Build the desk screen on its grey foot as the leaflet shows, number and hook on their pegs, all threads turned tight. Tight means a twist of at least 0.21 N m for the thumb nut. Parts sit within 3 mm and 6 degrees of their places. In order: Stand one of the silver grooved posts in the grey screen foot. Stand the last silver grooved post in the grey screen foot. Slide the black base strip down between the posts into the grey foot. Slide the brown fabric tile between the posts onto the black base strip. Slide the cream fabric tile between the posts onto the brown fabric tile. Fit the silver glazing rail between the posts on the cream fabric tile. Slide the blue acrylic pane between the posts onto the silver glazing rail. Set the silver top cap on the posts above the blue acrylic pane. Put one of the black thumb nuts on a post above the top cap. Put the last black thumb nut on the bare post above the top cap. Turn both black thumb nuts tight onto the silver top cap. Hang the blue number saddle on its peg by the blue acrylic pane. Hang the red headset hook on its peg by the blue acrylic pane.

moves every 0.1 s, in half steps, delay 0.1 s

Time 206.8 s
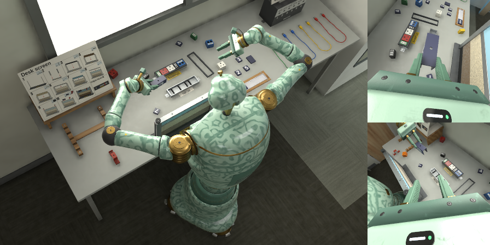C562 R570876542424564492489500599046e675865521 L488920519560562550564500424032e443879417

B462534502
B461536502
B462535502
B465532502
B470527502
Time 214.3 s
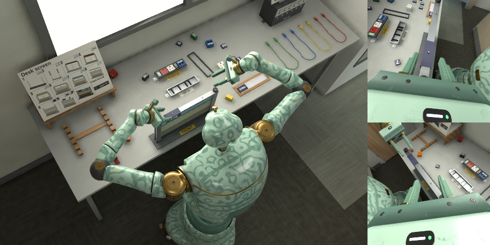C562 R562876504424564491488500599046e668864487 L504903469564562545557501418052e436870379

L406494453
L399504449
L401514449499502502500
L406524453497502503500
L409540455e503504447
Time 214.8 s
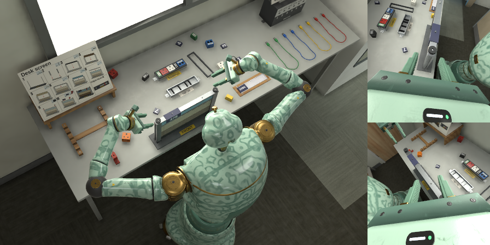C562 R562876504424564491488500599046e668864487 L479904457564563544556501417052e435872360

L413556456
L421572460
L432582465496500502500
L435588468
L440588469497502503500
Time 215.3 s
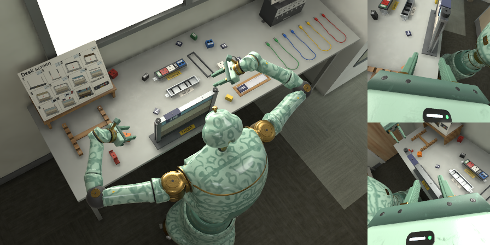C562 R562876504424564491488500599046e668864487 L459922447564564543556500417052e436876352

L441590470
L441590470
L443588471
L443586471497498503500
L450576472
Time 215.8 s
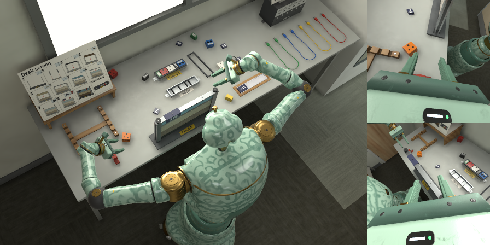C562 R562876504424564491488500599046e668864487 L444946439563565542555500417052e436883354

L460558479e500514518
L475538486
L488516495500500503500
hold
L500498500
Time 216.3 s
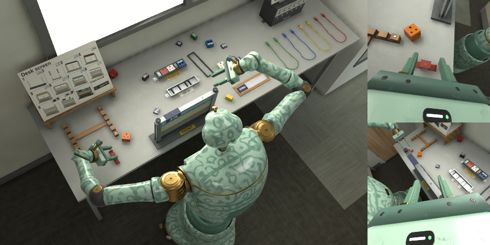C562 R562876504424564491488500599046e668864487 L438954436562566542555500417052e437886357

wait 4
L502498501
hold
hold
hold
L500514500500500500495
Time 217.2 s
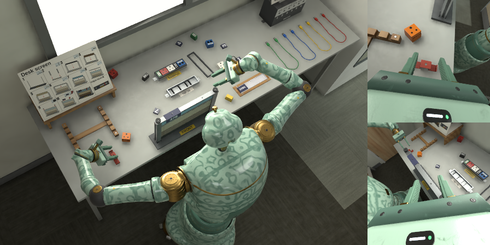C562 R562876504424564491488500599046e668864487 L438954436562566542556500417052e436886357

L500530500500502500500
L502544501
L502548501
L500546500
L500536497
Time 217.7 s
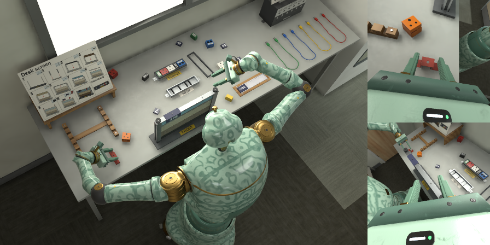C562 R562876504424564491488500599046e668864487 L438965437563566541555500416047e438891362

L501520498
hold
L500500500
hold
L500500500500500500460
L500500500500500500460
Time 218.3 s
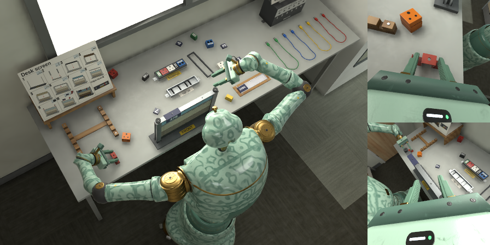C562 R562876504424564491488500599046e668864487 L438968437563566541555500416036e438893363

L501498498500500500464
hold
L500494500
L502476501
L506454502
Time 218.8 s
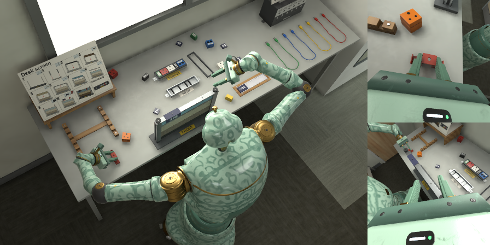C562 R562876504424564491488500599046e668864487 L438966437563566541555500416033e438892362

L521430510
L540416521
L554410529
L562410533
L562410533
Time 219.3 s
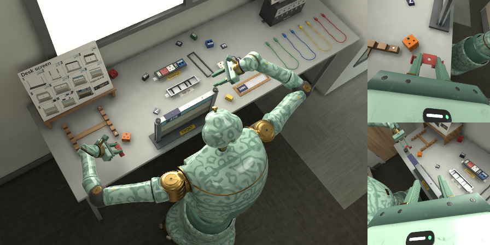C562 R562876504424564491488500599046e668864487 L449945442562567541555500417033e436883355

L562412533
L563410534e495466506
L565412532e495470512
L563412534
L562412533
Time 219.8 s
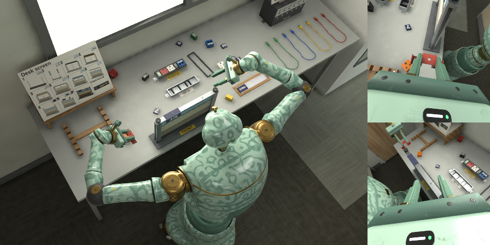C562 R562876504424564491488500599046e668864487 L465922451562567541555500417033e435876357

L562410533
L563412534
L565416535
L569422536500500500500
L581432541e504466562
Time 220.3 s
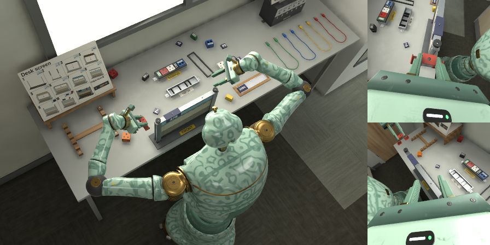C562 R562876504424564491488500599046e668864487 L482900461562567541555500417033e435869367

L587450546e508470570
L594474550e511482576
L597494553e515490580
L597510553e521490582
L596518552e529494586
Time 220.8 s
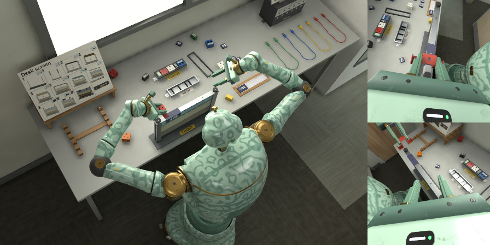C562 R562876504424564491488500599046e668864487 L506894474562567541555500416033e438863387

L596526552
L594528553
L593528552
L588524548
L574520540
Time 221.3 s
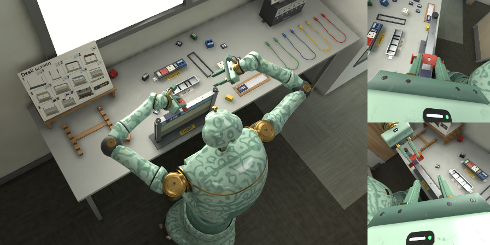C562 R562876504424564491488500599046e668864487 L531901487562567540555500416033e449864409

L554516529
L528510516
L509504505
hold
hold
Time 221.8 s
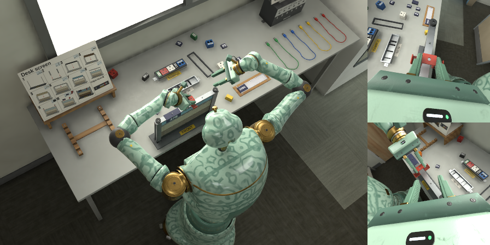C562 R562876504424564491488500599046e668864487 L538903491562566541555500417033e454864416

hold
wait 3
L515500510
L531500522
L547502531
L555502535
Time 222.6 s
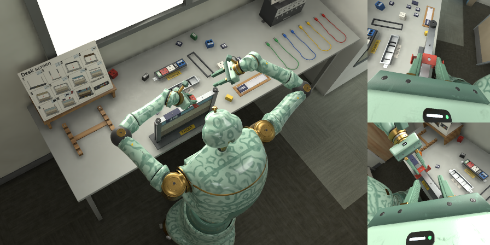C562 R562876504424564491488500599046e668864487 L542904494562567541555500416033e459864420

L555504535503498500500
L550506531
L533516520
L513524509501500498500
L502524501
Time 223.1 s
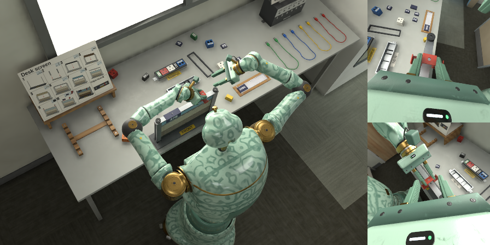C562 R562876504424564491488500599046e668864487 L554906502562566542555501417033e467866428

L498518499
L500510497
hold
hold
L500498500
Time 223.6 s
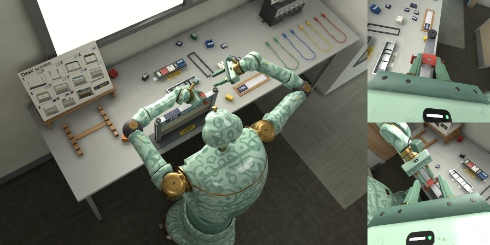C562 R562876504424564491488500599046e668864487 L554910502563566542555501417033e467868428

hold
L500502500
L501508498
L501512498
L501512498
L498512499
L498510499
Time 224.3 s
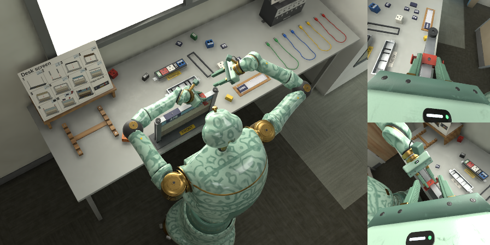C562 R562876504424564491488500599046e668864487 L554912502563566542555500417033e467870428

L498510499
L500512500
L500512500
L501510498
L498510499
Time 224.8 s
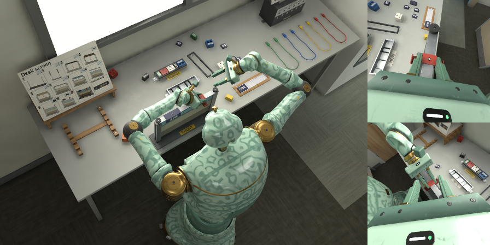C562 R562876504424564491488500599046e668864487 L554915502563566542555501417033e467872428

L500512500
L500514500
L500500500
hold
hold
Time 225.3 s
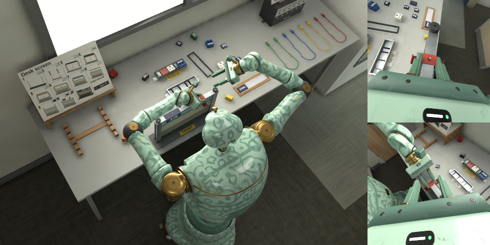C562 R562876504424564491488500599046e668864487 L553916502563566542555500417033e467872428

hold
hold
hold
L500500500500500500514
hold
hold
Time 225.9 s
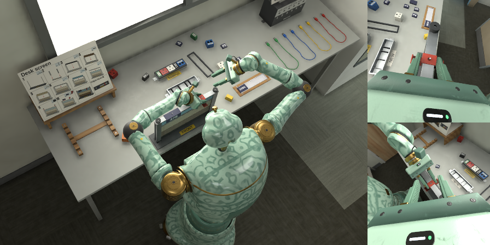C562 R562876504424564491488500599046e668864487 L553916502563566542555500417047e467872428

L501498498
L500492497
L500472497
L492448493
L475428480
L455416469
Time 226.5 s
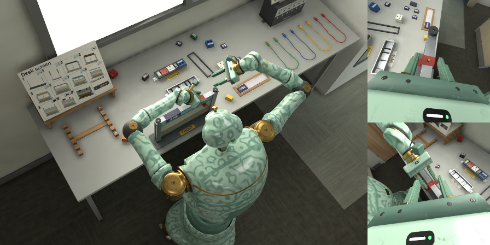C562 R562876504424564491488500599046e668864487 L552909501563566542555501417047e465867426

L445412463
L449414464
L467422477
L486440488
L497466497
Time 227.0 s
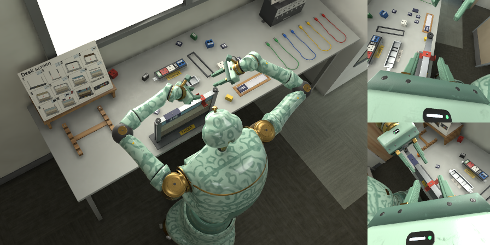C562 R562876504424564491488500599046e668864487 L541888494563566542556501417047e457857418

hold
hold
hold
hold
hold
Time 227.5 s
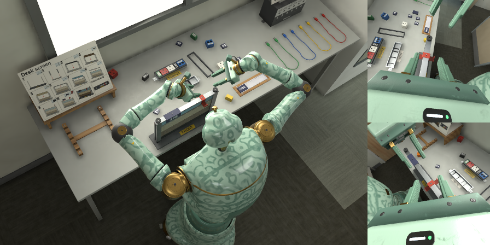C562 R562876504424564491488500599046e668864487 L541886493563566542555500417047e457856418

hold
hold
hold
hold
hold
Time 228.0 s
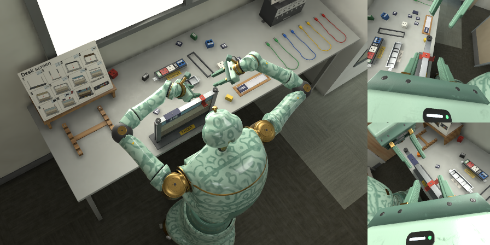C562 R562876504424564491488500599046e668864487 L541886493563566542555500417047e457856418

done
